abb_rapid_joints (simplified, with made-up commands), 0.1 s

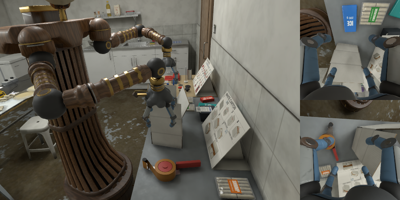R joints 40 82 -83 98 94 -89 -9, 687 -108 1051, -9 24 -97, 42 89 19, 134, tips 0 -77 179, 77 0 179, 0 77 179, -77 0 179. L joints 87 96 -96 126 100 -69 -81, 520 393 1039, 9 -25 -97, 46 87 -18, 154, tips 0 87 179, 87 0 179, 0 -87 179, -88 0 179. Torso joints 354. Base. Camera 1046 -855 1544, -44 79 -43, 89 45 -7
T_ROB_R: MoveAbsJ [40.1,81.6,-82.6,97.5,94.4,-89.2,-8.8], v10, fine, tool0;
T_ROB_R: g_MoveTo 134.5;
T_ROB_R: Set_thumb [0.0,-77.3,178.8];
T_ROB_R: Set_index [76.6,0.5,178.8];
T_ROB_R: Set_middle [0.0,76.8,178.9];
T_ROB_R: Set_ring [-77.1,-0.1,178.6];
T_ROB_L: MoveAbsJ [86.8,96.2,-96.3,125.6,99.9,-68.5,-80.6], v10, fine, tool0;
T_ROB_L: g_MoveTo 154.4;
T_ROB_L: Set_thumb [0.0,87.3,179.1];
T_ROB_L: Set_index [87.0,0.0,179.1];
T_ROB_L: Set_middle [0.1,-86.6,179.4];
T_ROB_L: Set_ring [-87.7,-0.4,178.8];
Set_torso [354.2];
Set_base [0.0,0.0,0.0];

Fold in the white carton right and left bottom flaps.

T_ROB_R: MoveAbsJ [40.5,80.6,-82.9,97.8,93.7,-88.4,-6.7], v150, fine, tool0;
T_ROB_R: g_MoveTo 135.0;
T_ROB_R: Set_thumb [0.0,-77.5,178.8];
T_ROB_R: Set_index [76.9,0.5,178.8];
T_ROB_R: Set_middle [0.0,77.2,178.9];
T_ROB_R: Set_ring [-76.9,-0.1,178.6];
T_ROB_L: MoveAbsJ [86.8,96.2,-96.3,125.7,99.9,-68.5,-80.6], v10, fine, tool0;
T_ROB_L: g_MoveTo 154.8;
T_ROB_L: Set_thumb [0.0,87.5,179.1];
T_ROB_L: Set_index [87.3,0.4,179.1];
T_ROB_L: Set_middle [0.1,-87.0,179.4];
T_ROB_L: Set_ring [-87.8,-0.4,178.7];
Set_base [0.1,-0.1,0.0];
